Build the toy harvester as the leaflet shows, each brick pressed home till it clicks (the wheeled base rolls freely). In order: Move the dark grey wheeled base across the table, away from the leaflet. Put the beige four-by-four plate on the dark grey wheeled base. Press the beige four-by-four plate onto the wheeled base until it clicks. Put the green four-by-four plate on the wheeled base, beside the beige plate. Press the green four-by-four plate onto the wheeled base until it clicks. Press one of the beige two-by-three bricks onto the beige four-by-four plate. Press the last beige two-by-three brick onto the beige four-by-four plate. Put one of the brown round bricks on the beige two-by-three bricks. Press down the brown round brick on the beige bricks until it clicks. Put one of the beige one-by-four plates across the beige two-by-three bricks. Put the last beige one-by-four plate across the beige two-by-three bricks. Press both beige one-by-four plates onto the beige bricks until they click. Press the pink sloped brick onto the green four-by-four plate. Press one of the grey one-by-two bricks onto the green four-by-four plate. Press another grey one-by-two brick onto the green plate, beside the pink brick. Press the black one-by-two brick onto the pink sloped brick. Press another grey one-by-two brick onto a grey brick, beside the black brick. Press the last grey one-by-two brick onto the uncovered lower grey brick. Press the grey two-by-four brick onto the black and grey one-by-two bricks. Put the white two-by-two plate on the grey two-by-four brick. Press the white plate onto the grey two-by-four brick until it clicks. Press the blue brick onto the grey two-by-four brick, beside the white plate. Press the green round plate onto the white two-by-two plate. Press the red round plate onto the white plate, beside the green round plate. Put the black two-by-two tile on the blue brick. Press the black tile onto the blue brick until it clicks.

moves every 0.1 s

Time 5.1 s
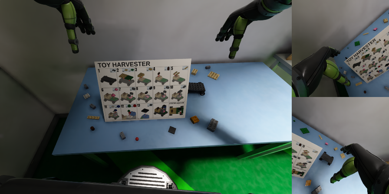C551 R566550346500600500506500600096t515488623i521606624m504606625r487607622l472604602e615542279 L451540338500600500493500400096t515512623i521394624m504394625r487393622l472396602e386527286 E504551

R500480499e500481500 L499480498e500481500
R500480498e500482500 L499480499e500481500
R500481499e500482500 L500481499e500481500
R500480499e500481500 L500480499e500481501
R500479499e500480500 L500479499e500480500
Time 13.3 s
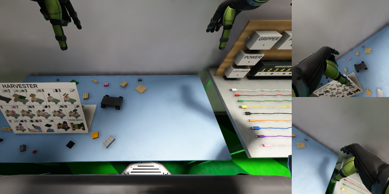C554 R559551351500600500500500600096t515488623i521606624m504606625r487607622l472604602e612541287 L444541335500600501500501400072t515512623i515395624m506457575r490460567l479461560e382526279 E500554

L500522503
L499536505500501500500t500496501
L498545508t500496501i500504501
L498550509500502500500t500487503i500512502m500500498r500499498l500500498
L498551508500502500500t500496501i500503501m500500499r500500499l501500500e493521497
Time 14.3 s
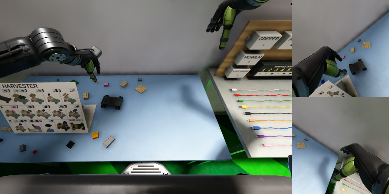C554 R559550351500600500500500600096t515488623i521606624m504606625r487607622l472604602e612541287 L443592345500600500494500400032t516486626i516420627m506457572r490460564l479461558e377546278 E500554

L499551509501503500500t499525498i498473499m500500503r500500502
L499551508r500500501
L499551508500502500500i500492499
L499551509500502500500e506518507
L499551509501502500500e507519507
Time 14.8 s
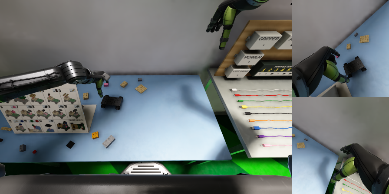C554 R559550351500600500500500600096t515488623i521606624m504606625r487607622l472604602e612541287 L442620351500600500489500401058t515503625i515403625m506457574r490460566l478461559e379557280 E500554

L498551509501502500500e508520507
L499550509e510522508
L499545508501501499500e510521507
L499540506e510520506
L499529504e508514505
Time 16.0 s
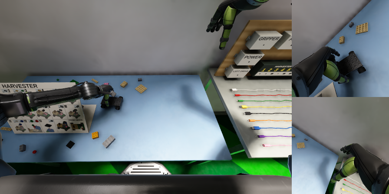C554 R559550351500600500500500600096t515488623i521606624m504606625r487607622l472604602e612541287 L442649356500600500487500401059t515503625i515403625m506457574r490460566l478461559e385570284 E500554

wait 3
L500498498
hold
L500498499
hold
hold
L500503501t500496500i500506500
L500508502
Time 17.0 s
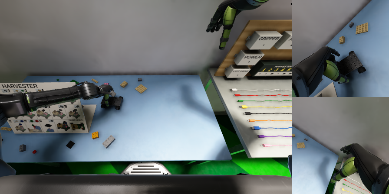C554 R559550351500600500500500600096t515488623i521606624m504606625r487607622l472604602e612541287 L442649356500600500487500401058t515503625i515403625m506457574r490460566l478461559e385570284 E500554

L500512501501500501500t500496500i500505500
L500512500t500496500i500505500
L500511499i500506500
L500509499t500496500
L500504499t500497500i500505500
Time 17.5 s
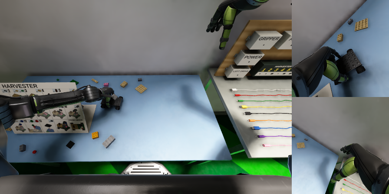C554 R559550351500600500500500600096t515488623i521606624m504606625r487607622l472604602e612541287 L442656357500600501487501401046t515497625i515414625m506457574r490460566l478461559e387574285 E500554

Lt500497500i500505500
Lt500497500i500505500
Lt500497500i500499500
Lt500501500i500501500
Lt500495500i500507500m500500499r500500499
Lt501488500i501515499m500500497r500500497l501500497
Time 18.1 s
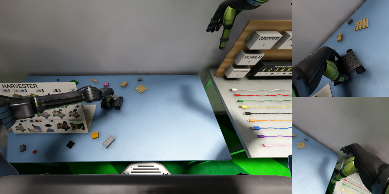C554 R559550351500600500500500600096t515488623i521606624m504606625r487607622l472604602e612541287 L442656357500600501487501401042t515494625i515418625m506457574r490460566l478461559e387574285 E500554

Lt501482499i502518498
Lm500500497r500500497
Lt501481498i502518497m500500497r500500497l501500498
Lm500500497l501500498
Lm500500497r500500497l500500498
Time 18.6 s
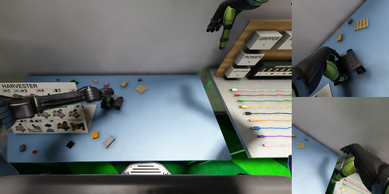C554 R559550351500600500500500600096t515488623i521606624m504606625r487607622l472604602e612541287 L442656356500600501487501401040t515493624i516420625m506457569r490460561l479461555e387574285 E500554

L503495497t501482499m500500497r500500497l500500498
L507489493
L516486484500499500500m500500497r500499498l500499498
L526489473500497500500
L534494466500496500500e507508504
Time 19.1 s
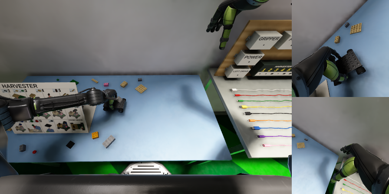C554 R559550351500600500500500600096t515488623i521606624m504606625r487607622l472604602e612541287 L450652348500600501490501401040t515493624i516420625m506457564r490459558l479460552e387575284 E500554

L537497464500495500500i501517498m500499498r499499498l500499499e513511508
L538500464499494500500
L537502464499494500500
L534503467500495500500m500499499r500498499l500499499
L529505472500497500500
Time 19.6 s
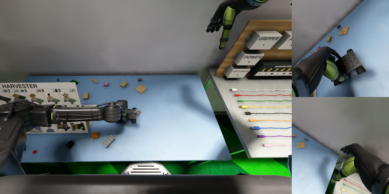C554 R559551351500600500500500600096t515488623i521606624m504606625r487607622l472604602e612541287 L469653330500600501500501400040t515493624i515420625m506455562r490458556l478458551e395584288 E500554

L520508480
L510511489e510508503
L503509495
hold
hold
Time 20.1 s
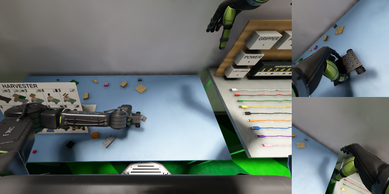C554 R559550351500600500500500600096t515488623i521606624m504606625r487607622l472604602e612541287 L474657326500600501500501400041t515493624i515420625m506455562r490457556l478458551e400588289 E500554

Lt501487500i501512499
L498500499t500496500i500504500
L498499499t500501500i500499500
L499498499t500503500i500497500
L499493500t500505500i500494500m500500501
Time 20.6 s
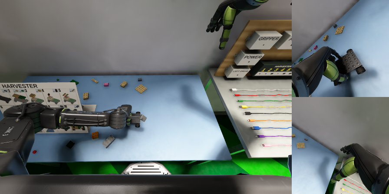C554 R559550351500600500500500600096t515488623i521606624m504606625r487607622l472604602e612541287 L474656326500600500500500400044t515495624i515417626m506455562r490457556l478458551e400588289 E500554

L499486500t500511500i500486500m500501505r500501502l500501501
L499483499t500506500i500489500m500501506r500502506l501502505
L500484499t500502500m500500506r500502504l500502504
L500489500t500497500i500500499m500500506r500502507l501502506
Lt500498500i500501500m500500505
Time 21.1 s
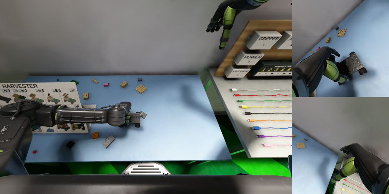C554 R559550351500600500500500600096t515488623i521606624m504606625r487607622l472604602e612541287 L473649326500600500500500400055t515501625i515406625m506456571r490460562l478461557e398586290 E500554

Lm500501504r500500504l501500504
Lr500500502l500500502
Ll500500501
Lt500501500i500498500m500500501r500500501
Lt500505500i500494500
Lt500509499i500491499
Lt500510498i500491498
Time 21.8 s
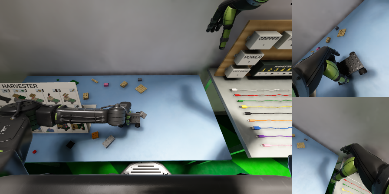C554 R559550351500600500500500600096t515488623i521606624m504606625r487607622l472604602e612541287 L473649326500600500500500400062t515505624i515400625m506457574r490460566l478461559e398586290 E500554

hold
hold
hold
hold
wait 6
L501495507t500486502i500508502
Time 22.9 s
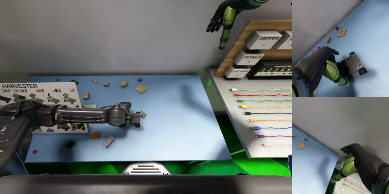C554 R559550351500600500500500600096t515488623i521606624m504606625r487607622l472604602e612541287 L474650326500600500500500400071t515512623i515395624m506457574r490460566l478461559e398586290 E500554

L502491518500499500500t500483499i500512502
L504494533t500484496i500512501e511491513
L506500545t500488489i500506499e516492516
L508504552t501489485i500502498e521496516
L508506553501499500500t501489487i500506489e524498515
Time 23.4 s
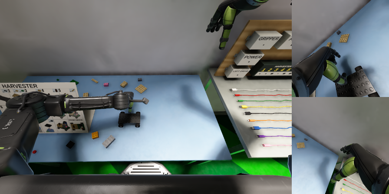C554 R559551351500600500500500600096t515488623i521606624m504606625r487607622l472604602e612541287 L476649345500600499501499400041t515489614i515410626m506457574r490460566l478461559e405582296 E500554

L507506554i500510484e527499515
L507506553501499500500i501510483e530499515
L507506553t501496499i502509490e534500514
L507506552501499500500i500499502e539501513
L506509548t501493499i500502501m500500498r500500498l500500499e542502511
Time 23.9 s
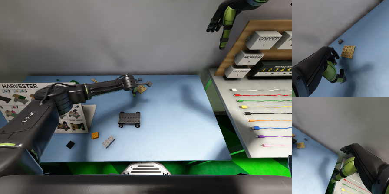C554 R559551350500600500500500600096t515488623i521606624m504606625r487607622l472604602e612541287 L481653374500600499503499400025t516480606i516424609m506457574r490460566l478461559e422582304 E500554

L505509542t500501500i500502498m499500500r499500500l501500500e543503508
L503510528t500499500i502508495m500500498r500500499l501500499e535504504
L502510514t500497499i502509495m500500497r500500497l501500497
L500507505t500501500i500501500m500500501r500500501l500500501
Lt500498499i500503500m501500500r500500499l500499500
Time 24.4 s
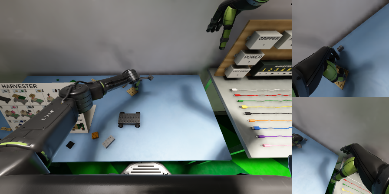C554 R559551350500600500500500600096t515488623i521606624m504606625r487607622l472604602e612541286 L482658388500600499503499400017t517476605i518431605m506457572r490460563l479461557e437583306 E500554

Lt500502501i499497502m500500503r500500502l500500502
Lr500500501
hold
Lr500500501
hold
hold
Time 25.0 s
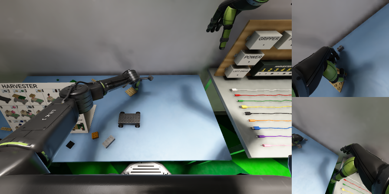C554 R559551350500600500499500600096t515488623i521606624m504606625r487607622l472604602e612541287 L483659388500600500503500400020t517478606i517428607m506457574r490460566l479461559e438584306 E500554

L495493497
L489488495
L477488491500501499500
L467493487500503499500
L465499486500504499500
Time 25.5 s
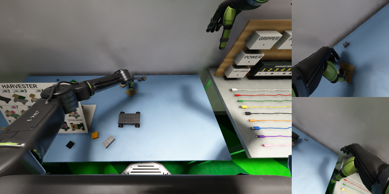C554 R559551350500600500500500600096t515488623i521606624m504606625r487607622l472604602e612541287 L472655384500600500500500400020t517478606i517428607m506457574r490460566l479461559e425582305 E500554

L470503487500503500500
L481507491e485500494
L491509495e496501497
L497506498
hold
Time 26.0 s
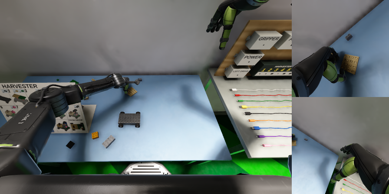C554 R559551350500600500500500600096t515488623i521606624m504606625r487607622l472604602e612541287 L465659381500600500499500400020t517478606i517428607m506457574r490460566l479461559e417583302 E500554

hold
L499498499
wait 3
L499500499
L499502499
L500506499
L500510499
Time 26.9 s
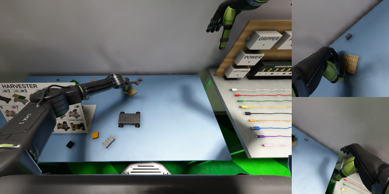C554 R559551350500600500500500600096t515488623i521606624m504606625r487607622l472604602e612541287 L465660381500600500499500400020t517478606i517428607m506457574r490460566l479461559e417584302 E500554

L499511499
L499509498
L500507499
L500504499
L500502499
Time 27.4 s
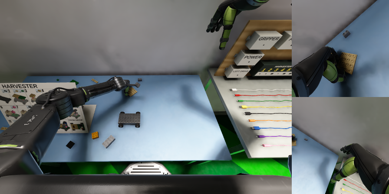C554 R559551350500600500500500600096t515488623i521606624m504606625r487607622l472604602e612541287 L465665381500600500499500400020t517478606i517429607m506457574r490460566l479461559e420586301 E500554

L499502498
L499501498500501500500i500499501
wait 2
Lt500501500
hold
Li499498502
